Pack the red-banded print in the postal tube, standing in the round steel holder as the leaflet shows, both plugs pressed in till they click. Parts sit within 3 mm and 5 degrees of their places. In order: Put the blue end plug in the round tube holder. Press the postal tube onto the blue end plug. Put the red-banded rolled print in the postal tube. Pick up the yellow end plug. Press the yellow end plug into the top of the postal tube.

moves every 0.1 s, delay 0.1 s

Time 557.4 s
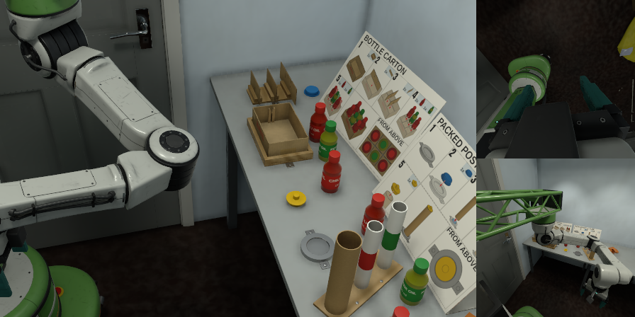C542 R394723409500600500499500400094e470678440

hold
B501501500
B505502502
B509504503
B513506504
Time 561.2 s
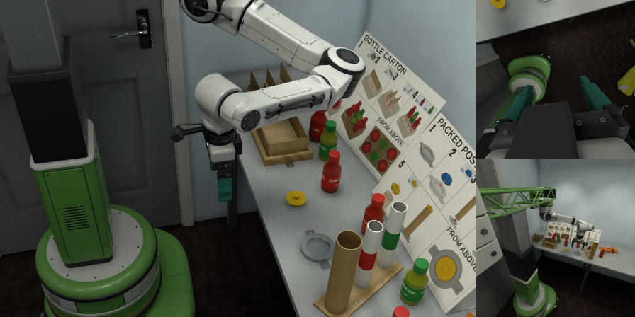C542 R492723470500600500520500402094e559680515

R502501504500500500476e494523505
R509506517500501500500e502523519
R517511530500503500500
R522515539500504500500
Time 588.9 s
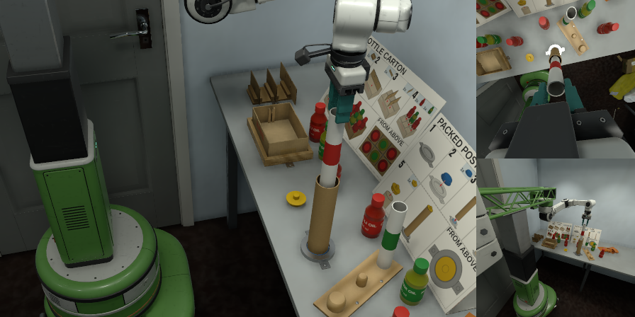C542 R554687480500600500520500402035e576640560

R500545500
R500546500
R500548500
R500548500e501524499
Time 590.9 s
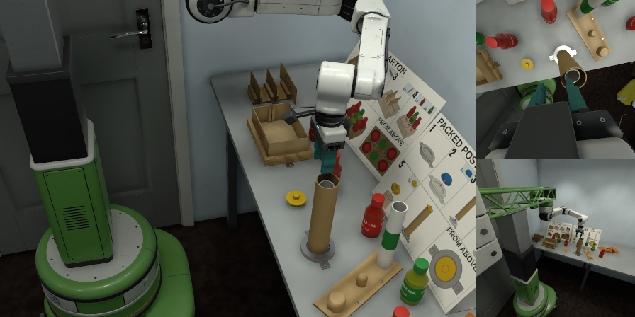C542 R552728492500600500520500402038e577660568

R490525542
R491535535
R492542529e491522524
R494546524e491523520
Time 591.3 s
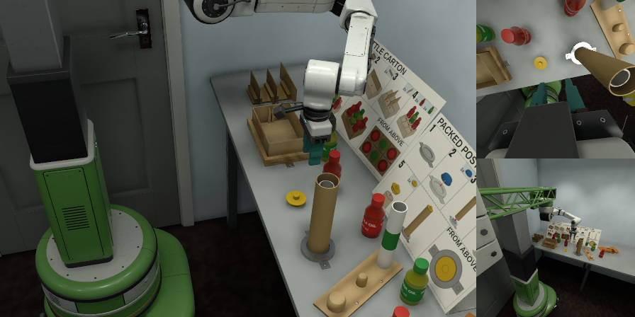C542 R547742511500600500520500402038e573668588

R495547521e491523518
R495548518e490526514
R496549516e490526511
R497550515e490525509
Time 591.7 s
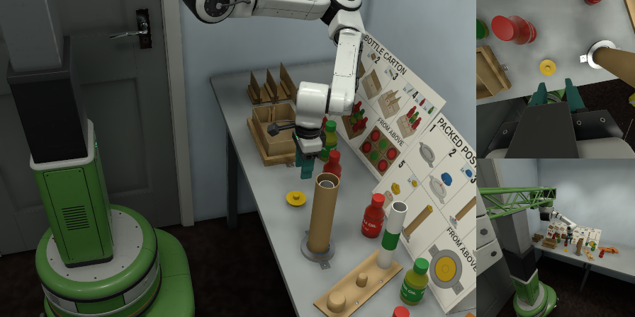C542 R545764519500600500520500402038e569680594

R497548513e490524507
R497540510e490522505
R498530508e492516503
R499516504e496508502
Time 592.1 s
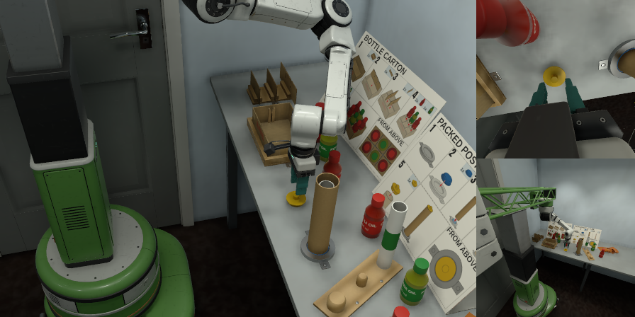C542 R544782524500600500520500402038e565689596

R500505501e499502501
hold
hold
R500507500
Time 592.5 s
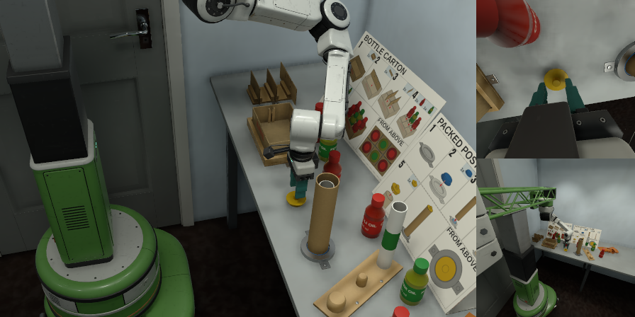C542 R544783524500600500520500402038e565689597

R500513499
R500513499500499500500
R500509500500499500462
R500506500
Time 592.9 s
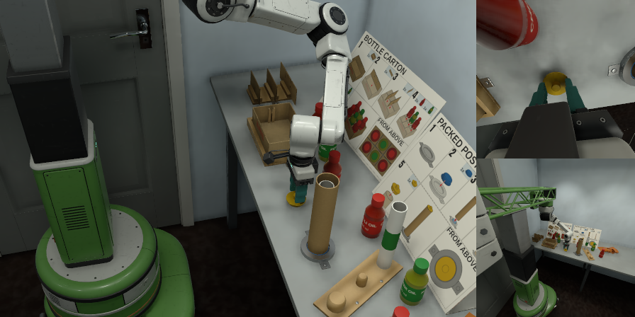C542 R544788524500600500521500402038e563693596

hold
hold
hold
R500500500
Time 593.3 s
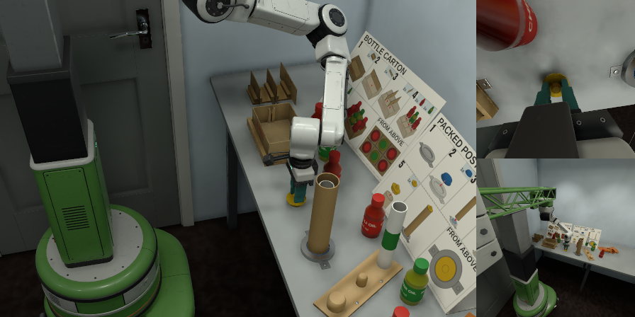C542 R544789524500600500521500402020e563693596

hold
hold
hold
R500483498e506489499
R501464495e510479500
